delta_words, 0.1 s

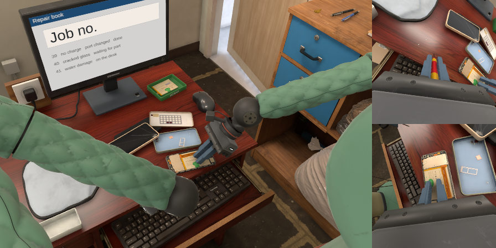R 73 803 650, -64 74 -22, -33 0 95, 13. L -81 774 515, -44 70 57, 66 -18 73, 13. Base. Camera 824, 3 71 70, 100 -4 0

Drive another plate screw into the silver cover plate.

R down 5 near 1 tipaway 0 L left 28 down 19 near 32 tipaway 6 cw 5 tipleft 15 close 13 B500500500
